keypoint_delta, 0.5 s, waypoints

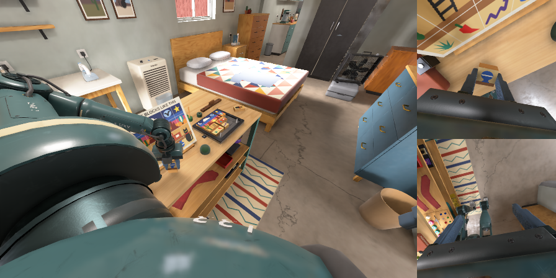R 375 253 33, 0 100 0, 77 0 -64, 110. L -157 509 356, 1 100 0, 99 -1 10, 39. Base. Head 39 44. Camera 572, 0 69 72, 100 0 0

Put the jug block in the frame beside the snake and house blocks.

L506476514485500474513500527 B500500500
